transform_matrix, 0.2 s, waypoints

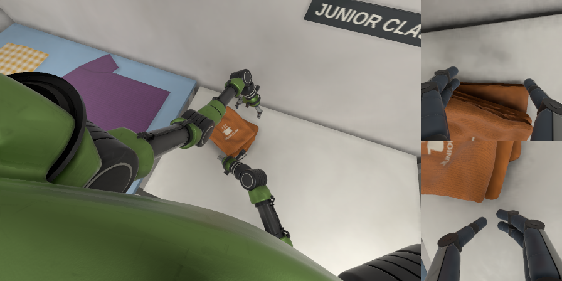R 349 46 56, 29 23 -93, -19 -94 -29, 16, tips 0 -17 145, 12 16 146, -12 17 146. L 675 37 66, 14 -3 -99, -22 -98 0, 113, tips 0 66 145, 12 -65 146, -12 -64 147. Base. Camera 89 22 883, 38 16 -91, 38 -93 0
right matrix: 0.937 -0.189 0.293 0.349 -0.260 -0.939 0.226 0.046 0.232 -0.288 -0.929 0.056; gripper: 0.016; thumb: 0.000 -0.017 0.145; index: 0.012 0.016 0.146; middle: -0.012 0.017 0.146
left matrix: 0.966 -0.218 0.137 0.675 -0.216 -0.976 -0.031 0.037 0.140 0.001 -0.990 0.066; gripper: 0.113; thumb: 0.000 0.066 0.145; index: 0.012 -0.065 0.146; middle: -0.012 -0.064 0.147
base: 0.000 0.000 0.000

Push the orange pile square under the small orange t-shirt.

right matrix: 0.934 -0.203 0.295 0.350 -0.267 -0.943 0.198 0.074 0.238 -0.263 -0.935 0.049; gripper: 0.011; thumb: 0.000 -0.012 0.143; index: 0.012 0.014 0.145; middle: -0.012 0.014 0.145
left matrix: 0.968 -0.208 0.139 0.674 -0.206 -0.978 -0.030 0.033 0.142 0.000 -0.990 0.047; thumb: 0.000 0.065 0.146; index: 0.012 -0.064 0.146
base: 0.000 0.001 0.000
